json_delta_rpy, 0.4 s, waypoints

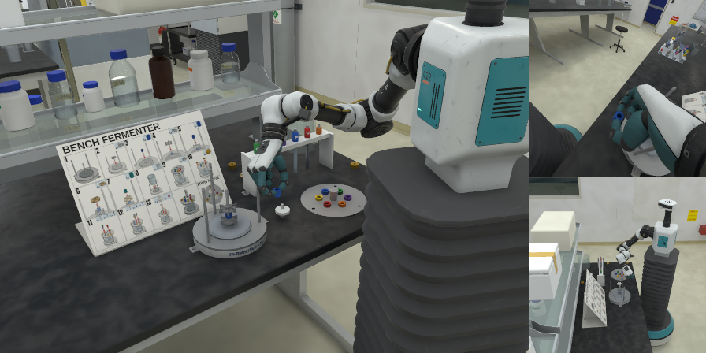R 333 -190 158, -22 33 -92, 79 61 3, 5, tips 18 32 106, 18 60 108, 6 44 64, -10 41 57, -22 41 52. Base. Camera 495 752 710, -12 -88 -46, -99 16 -4

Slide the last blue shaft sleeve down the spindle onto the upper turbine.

{"arm": {"position": {"x": 55.6, "y": -23.9, "z": 28.1}, "rotation": {"roll": -0.9, "pitch": 0.9, "yaw": -17.3}, "grip": 0.00, "thumb": {"thumb_x": 0.2, "thumb_y": 5.2, "thumb_z": -2.4}, "index": {"index_x": 1.0, "index_y": -6.7, "index_z": -2.8}, "middle": {"middle_x": 0.0, "middle_y": 0.8, "middle_z": -1.2}, "ring": {"ring_x": -0.8, "ring_y": 0.7, "ring_z": -0.6}, "little": {"little_x": 0.4, "little_y": -0.2, "little_z": 0.0}}, "base": {"forward": -0.1, "left": 0.1, "turn_left": 0.0}}
